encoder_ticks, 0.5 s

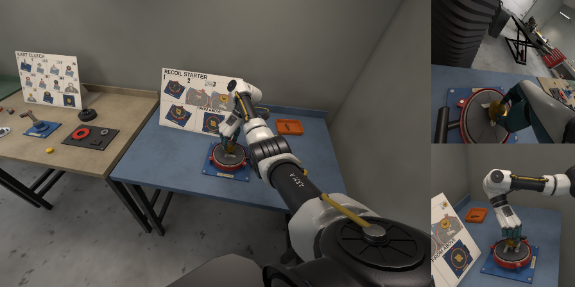R joints 52 23 46 50 -114 -106, 520 -355 106, 0 0 -100, -18 98 0, 9, tips 15 30 124, 16 64 126, 6 45 63, -10 42 56, -22 42 50. Torso joints 446. Base. Camera 64 -43 690, 61 -33 -72, -47 -88 0
2643,2308,2567,2612,756,846,9,15,30,124,16,64,126,6,45,63,-10,42,56,-22,42,50,446,0,0,2048

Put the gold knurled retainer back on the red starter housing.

2654,2305,2533,2599,772,827,0,17,44,120,17,51,121,6,45,63,-10,43,56,-21,42,50,446,0,0,2048
